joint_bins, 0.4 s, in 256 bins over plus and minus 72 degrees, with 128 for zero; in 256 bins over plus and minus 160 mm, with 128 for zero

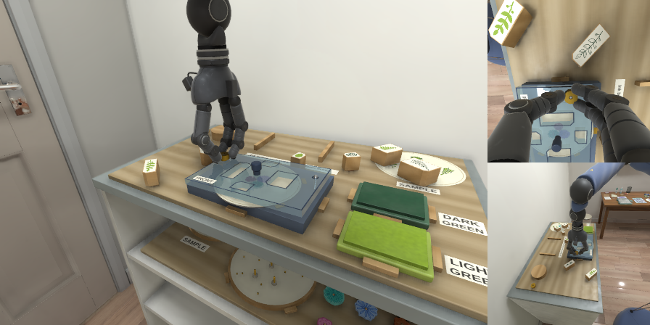R joints 112 44 -116 117 -74 9 162, 680 -237 69, 0 1 -100, 100 -1 0, 11, tips 0 -18 175, 15 14 176, -15 19 177. Torso joints 612. Camera 321 -587 276, 70 57 -43, 61 -79 -5

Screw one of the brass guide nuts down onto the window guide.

128 128 128 128 128 128 128 33 128 113 133 128 138 131 128 142 132 128
